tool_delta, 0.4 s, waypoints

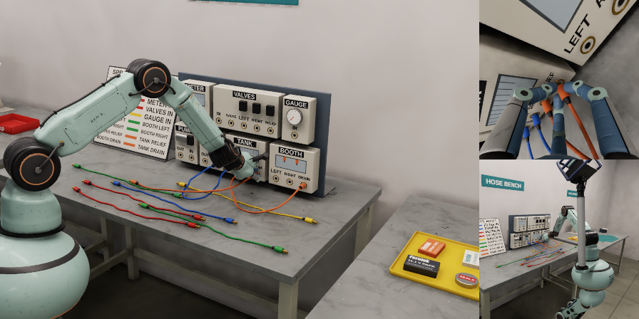R 58 682 1708, 41 55 73, -27 84 -48, 13, tips 0 -12 147, 13 9 146, -14 7 147. Base. Camera 748, 0 35 94, 100 -1 0

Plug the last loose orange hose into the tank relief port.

R500499501500500500505t500498500i502501500m498501500 B500500500
